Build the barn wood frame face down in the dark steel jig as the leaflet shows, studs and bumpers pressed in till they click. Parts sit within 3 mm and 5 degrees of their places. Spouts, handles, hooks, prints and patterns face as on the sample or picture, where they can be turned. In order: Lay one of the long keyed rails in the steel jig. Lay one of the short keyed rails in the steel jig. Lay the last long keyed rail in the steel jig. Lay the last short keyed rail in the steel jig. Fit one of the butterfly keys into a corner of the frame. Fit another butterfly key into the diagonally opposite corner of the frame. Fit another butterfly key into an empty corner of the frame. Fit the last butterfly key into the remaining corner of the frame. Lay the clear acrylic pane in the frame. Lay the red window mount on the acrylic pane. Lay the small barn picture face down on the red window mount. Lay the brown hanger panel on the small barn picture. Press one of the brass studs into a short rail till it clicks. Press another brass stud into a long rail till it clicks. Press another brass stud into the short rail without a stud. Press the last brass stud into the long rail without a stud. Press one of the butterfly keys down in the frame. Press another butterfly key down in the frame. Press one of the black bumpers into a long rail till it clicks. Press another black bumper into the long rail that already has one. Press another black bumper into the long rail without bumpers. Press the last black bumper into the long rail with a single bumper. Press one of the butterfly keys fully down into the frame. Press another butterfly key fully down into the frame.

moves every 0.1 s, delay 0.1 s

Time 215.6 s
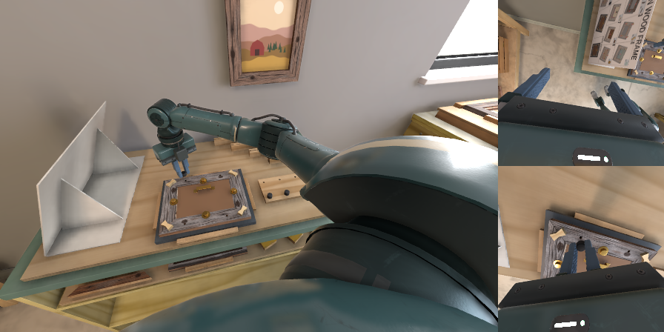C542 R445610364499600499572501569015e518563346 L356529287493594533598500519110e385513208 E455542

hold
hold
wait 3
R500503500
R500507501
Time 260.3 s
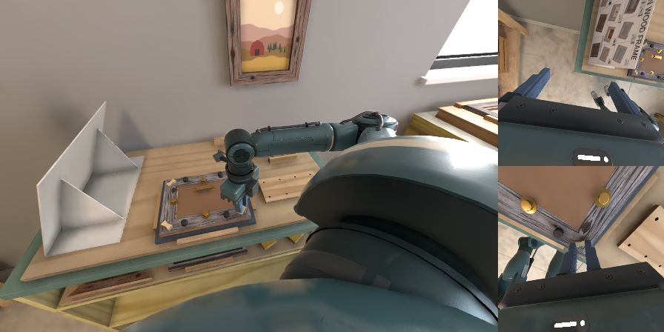C542 R495613334499600499553501585016e570558343 L356529287493594533598500519110e385513208 E455542

hold
hold
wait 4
R498497499
R493494498500501500500
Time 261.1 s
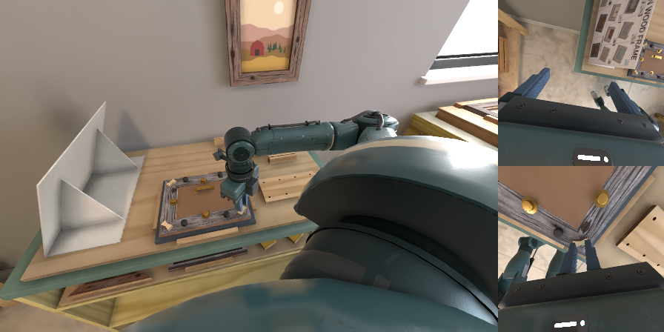C542 R495612334499600499553501585016e570557343 L356530287493594533598500519110e385513208 E455542

R482495495500503500500e480506507
R470498492500506500500
R460500489500508500500
R454501488500509500500
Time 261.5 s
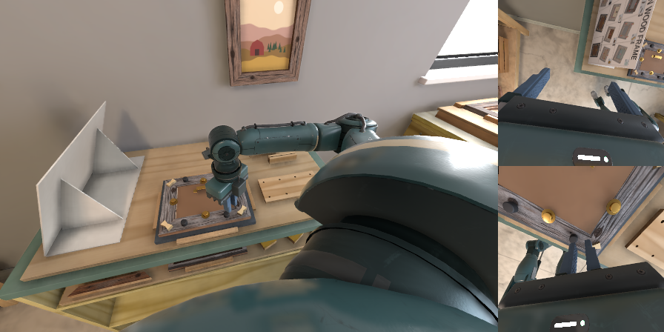C542 R485610331499600499558501582016e562560346 L356529287493594533598500519110e385513208 E455542

R452501487500509500500
R452501486500509500500
R457501488500508500500
R464501491500506500500
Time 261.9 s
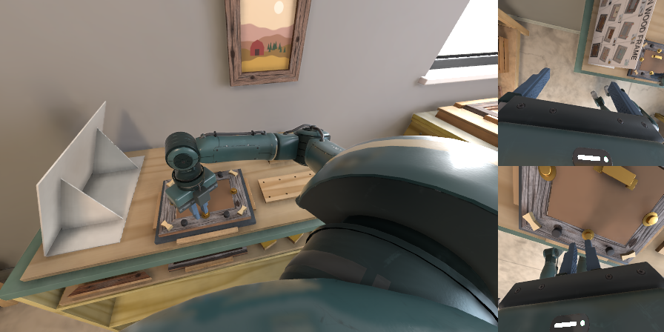C542 R464611325500600499568501573016e539568347 L356529287493594533598500519110e385513208 E455542

R476501494500504500500
R485500496500503501500
R493500498
hold
